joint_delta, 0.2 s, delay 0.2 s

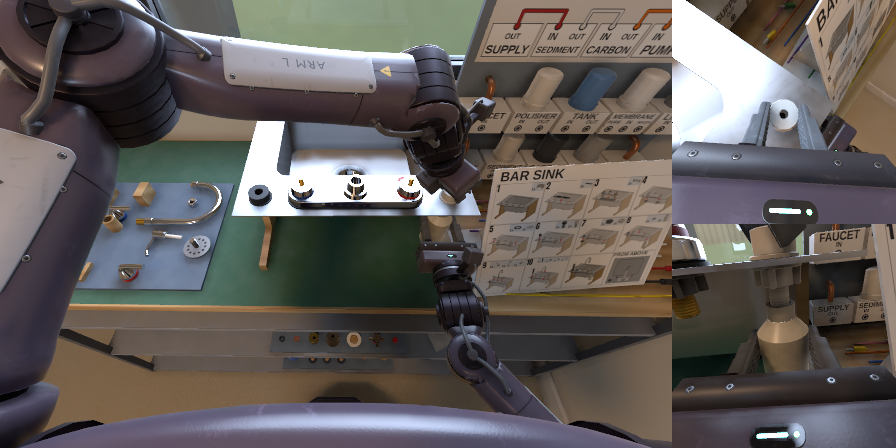R joints -20 31 -26 116 36 -5 17, 518 -226 142, 100 -3 -1, -3 -100 0, 50. L joints 110 -6 -107 79 -46 8 123, 515 -224 241, 26 -46 -85, -86 -50 0, 30. Torso joints 764. Base. Head 0 53. Camera 131 -2 646, 60 0 -80, 0 -100 0

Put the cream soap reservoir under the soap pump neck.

R479604541503402548611490 L500500500502499500502470 B500500500
